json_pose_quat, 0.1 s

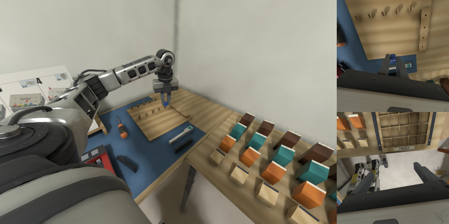R 292 -409 247, 0 0 -100, 0 -100 0, 110. L 470 379 146, 1 1 -100, 83 -56 0, 18. Base. Head 40 37. Camera 107 56 455, 61 51 -61, 64 -77 0
{"right": {"position": [0.292, -0.409, 0.247], "rotation": [0.000, -1.000, 0.000, 0.000], "gripper": 0.110}, "left": {"position": [0.470, 0.379, 0.146], "rotation": [0.000, -0.884, -0.468, -0.006], "gripper": 0.018}, "base": [0.000, 0.000, 0.000], "head": [0.699, 0.650]}

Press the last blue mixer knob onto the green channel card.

{"right": {"position": [0.292, -0.408, 0.246]}, "left": {"position": [0.404, 0.377, 0.145], "rotation": [0.000, -0.794, -0.607, 0.001], "gripper": 0.000}}
